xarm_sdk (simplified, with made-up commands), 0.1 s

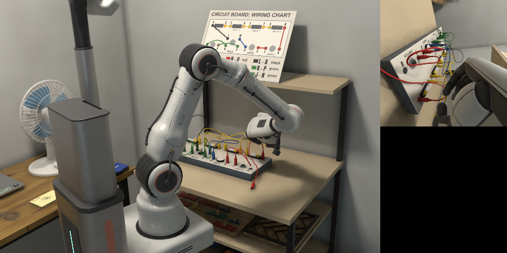R 640 102 865, 63 32 -71, -35 93 11, 8, tips 25 45 155, 25 88 157, 9 61 105, -14 57 94, -30 55 84. Camera -537 -967 1519, 56 75 -34, 79 -61 -5
arm.set_servo_cartesian([640.0, 101.8, 865.0, 170.9, 43.9, -166.0])
arm.set_gripper_position(50)
arm.move_thumb(24.6, 45.4, 154.6)
arm.move_index(24.8, 88.2, 156.5)
arm.move_middle(9.2, 61.3, 104.9)
arm.move_ring(-14.0, 56.7, 93.9)
arm.move_little(-30.5, 55.0, 84.2)

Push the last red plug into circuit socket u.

arm.set_servo_cartesian([618.8, 71.6, 872.7, 175.7, 41.2, -159.5])
arm.move_index(24.8, 87.7, 156.4)
arm.move_middle(9.1, 61.7, 105.1)
arm.move_ring(-14.1, 56.8, 94.1)
arm.move_little(-29.9, 55.2, 83.7)
